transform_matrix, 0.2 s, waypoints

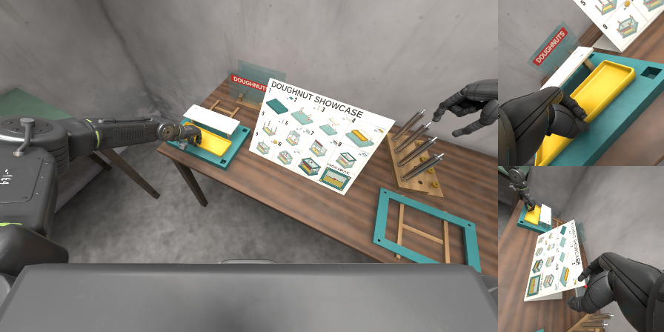R 392 -408 389, 0 0 -100, 91 42 0, 18, tips 12 18 105, 13 61 106, 5 36 62, -8 33 55, -18 33 50. L 605 216 54, 1 1 -100, -83 56 0, 0, tips 11 -34 104, 17 -44 105, 2 -43 104, -9 -36 47, -18 -35 43. Base. Head 0 58. Camera 122 -1 667, 52 0 -85, 0 -100 0
right matrix: -0.420 0.907 0.003 0.392 0.907 0.420 0.002 -0.408 0.001 0.004 -1.000 0.389; gripper: 0.018; thumb: 0.012 0.018 0.105; index: 0.013 0.061 0.106; middle: 0.005 0.036 0.062; ring: -0.008 0.033 0.055; little: -0.018 0.033 0.050
left matrix: -0.565 -0.825 0.009 0.605 -0.825 0.565 0.006 0.216 -0.010 -0.004 -1.000 0.054; gripper: 0.000; thumb: 0.011 -0.034 0.104; index: 0.017 -0.044 0.105; middle: 0.002 -0.043 0.104; ring: -0.009 -0.036 0.047; little: -0.018 -0.035 0.043
base: 0.000 0.000 0.000
head: 0.000 1.018

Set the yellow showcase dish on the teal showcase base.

right index: 0.013 0.060 0.106; little: -0.018 0.033 0.049
left matrix: -0.564 -0.826 0.010 0.605 -0.826 0.564 0.007 0.217 -0.011 -0.005 -1.000 0.051; thumb: 0.010 -0.055 0.094; index: 0.016 -0.031 0.099; middle: 0.004 -0.033 0.098
base: 0.000 -0.001 0.000
